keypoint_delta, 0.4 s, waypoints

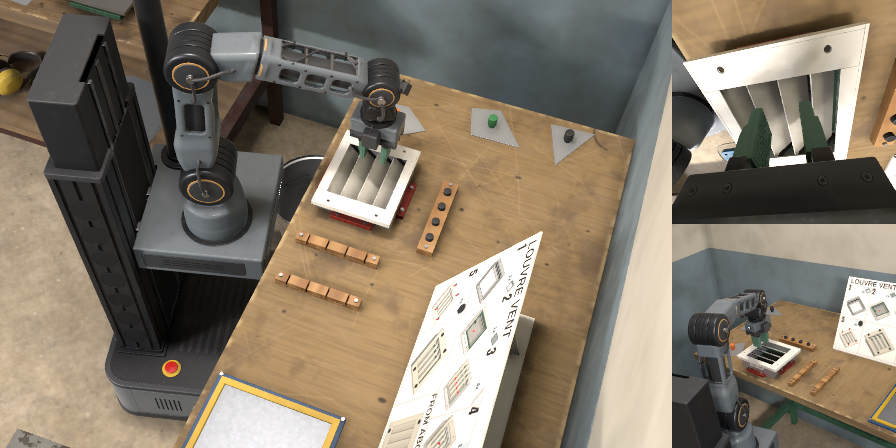R 89 1298 1099, -1 100 0, 93 1 -37, 32. Base. Camera 1386, 1 82 58, 100 -1 0

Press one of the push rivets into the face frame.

R640522446502500500502500500 B500500500
